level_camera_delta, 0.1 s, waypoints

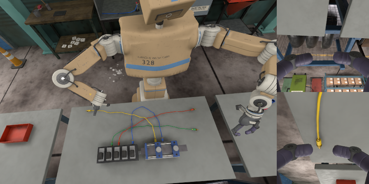R -391 893 378, -45 89 4, -3 3 -100, 28, tips 0 -23 130, 0 22 130. L 498 706 137, 8 90 -43, 98 0 18, 29, tips 0 23 130, 0 -22 131. Base. Camera 963, -5 86 50, 100 6 0

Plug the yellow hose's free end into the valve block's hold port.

R471504522498519500499t500500499i500500500 L500500500500500500499t500500500i500500500 B500500500
